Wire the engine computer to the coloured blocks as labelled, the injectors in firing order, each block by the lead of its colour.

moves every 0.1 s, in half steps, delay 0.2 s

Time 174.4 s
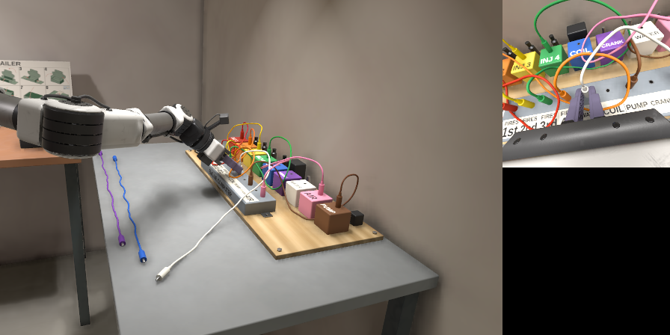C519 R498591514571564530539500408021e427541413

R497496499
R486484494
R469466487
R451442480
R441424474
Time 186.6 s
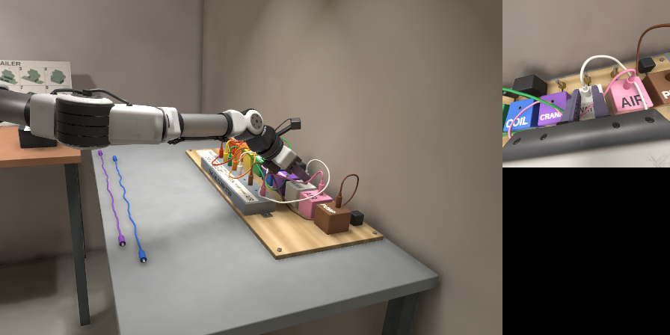C519 R541587492571564530539500408022e429539419

R451440476
R441422474498500501500
R441408474492494502500
R445406477485488506500
R449418472478482509500
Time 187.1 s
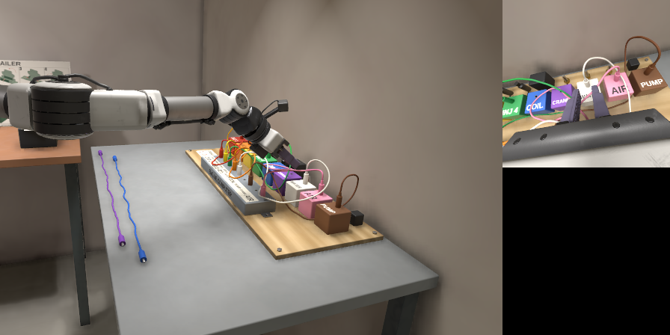C519 R529571487570565530540498408022e423529407

R450436469472478512500
R448456461469476514500
R445470454469476514500
R443482451469476514500
R444488448468476512500
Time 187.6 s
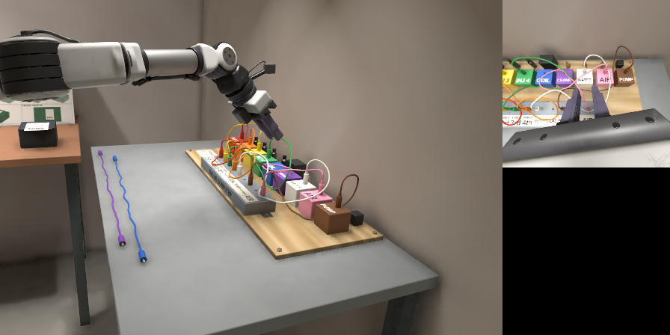C519 R516556478558577524557482420022e417514401

R443494446468476512500
R443498446469476514500
R443502446469478514500
R443506446469478514500e476486479
R445506445469476514500e479500477
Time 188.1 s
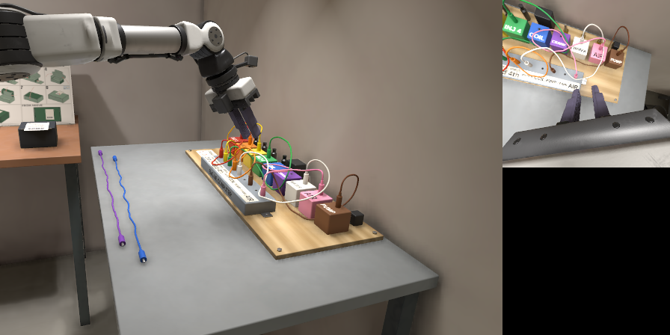C519 R501554465545588512574470440022e409506395

R445508445469476514500e479500477
R445510445468476512500e478496480
R446510447468478512500e480502479
R447512446471478513500e480504479
R447514446471478513500e476494481
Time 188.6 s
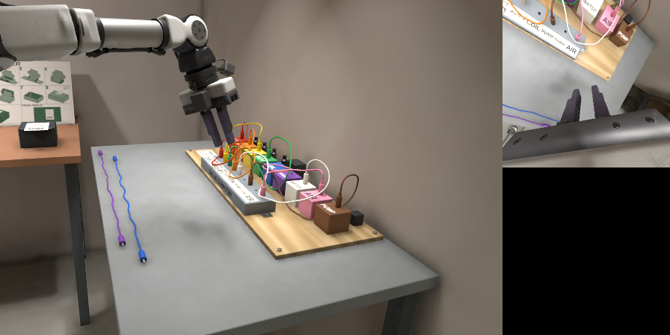C519 R485556449534594493589466469022e403506389

R446516447469476514500e475492482
R446518447468476512500e480510479
R447524446468476512500e480512479
R448526448469478514500e477500482
R449530450469478514500
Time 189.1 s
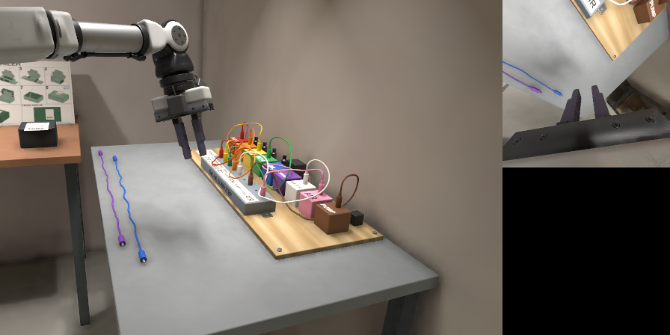C519 R473561437527593475595471495022e397507383

R450534452468478512500
R454540454468478512500
R457546457471476513500
R461552459471476513500
R464560465470478511500
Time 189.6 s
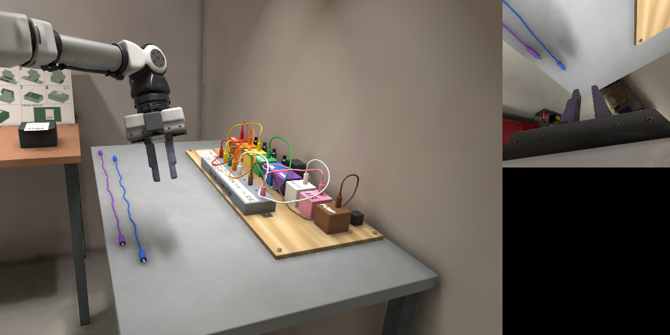C519 R460570425524586455596484521022e392504381

R469574471472480510500
R475586477476482510500
R485580485486488507500
R492560493
R497532499498500501500
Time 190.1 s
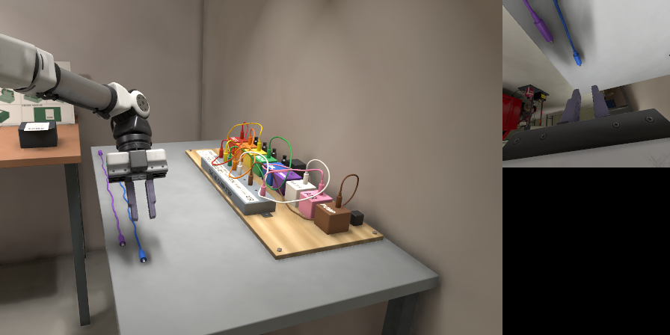C519 R453589418526577441592499539022e395507382

R498512501
hold
hold
R502516499
R502534499500502500500
R502544499
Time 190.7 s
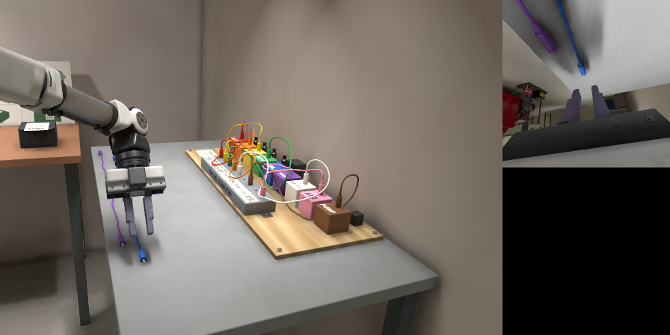C519 R453593418525576441592500539022e397510382

R500542500
R500534500e508528498
R501528502
R500520500
R500514500
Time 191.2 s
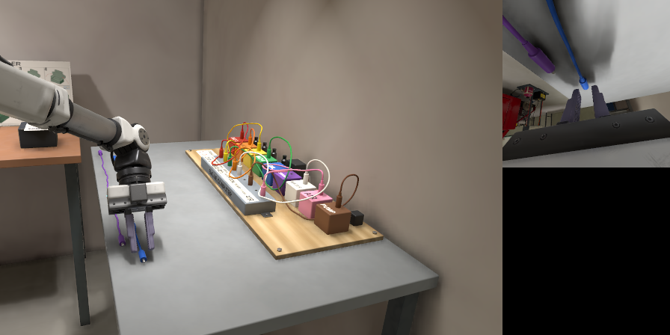C519 R453603417525576441592500538022e400517382

R500508500
hold
hold
R500504500502502499479
hold
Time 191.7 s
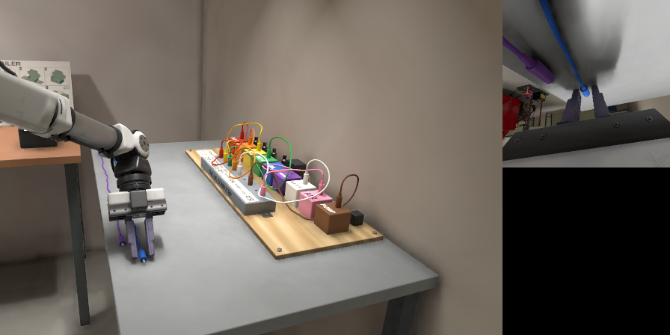C519 R453605417525576440592500538022e401518382

hold
hold
hold
hold
R505504502500498500500
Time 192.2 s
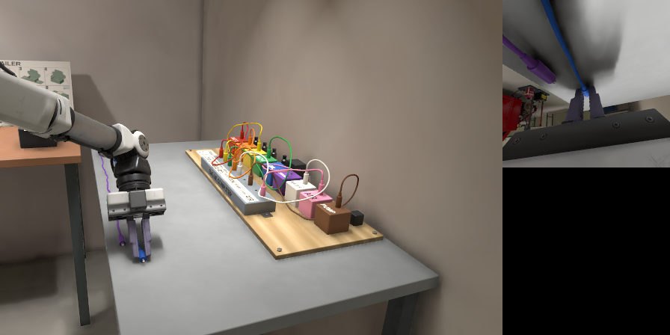C519 R453605417524576440593500537011e401518382

hold
hold
hold
R502482504
R505454509503502501500
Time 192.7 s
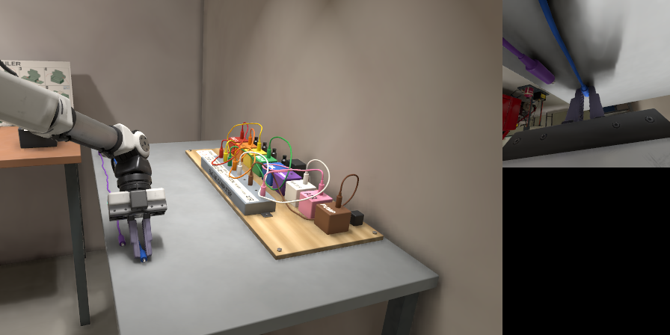C519 R453605418525576440593500538011e401518383

R510422520505508502500
R513406529511516503500
R515406533516526505500e501470511
R515414533519532506500e502478508
R515420533521534505500e505484509
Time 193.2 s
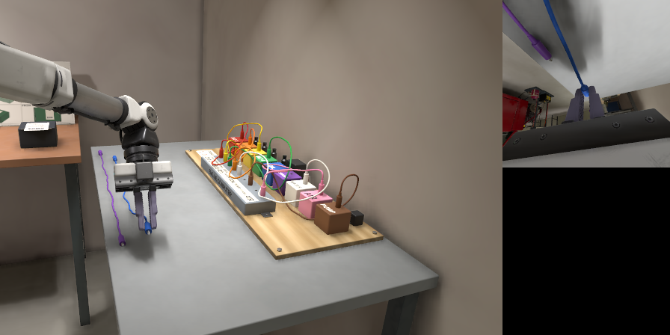C519 R456585424515582445597499525011e400510384

R513424534522532504500
R513424534523532501500
R514426536523532501500
R518428540524532499500
R519432544524532499500
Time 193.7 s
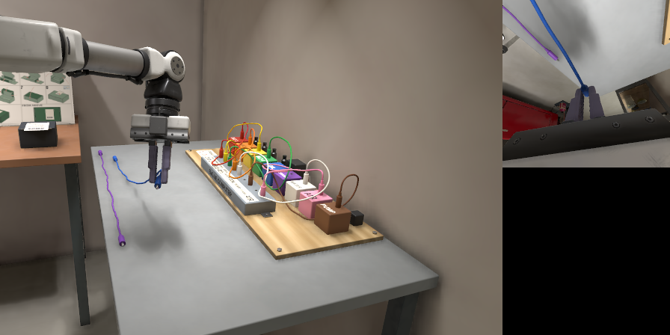C519 R459565433499592461600500496011e401505387

R520436548525532496500
R521440554525532496500
R524446560526530493500
R526450563525530492500
R528456567527528491500
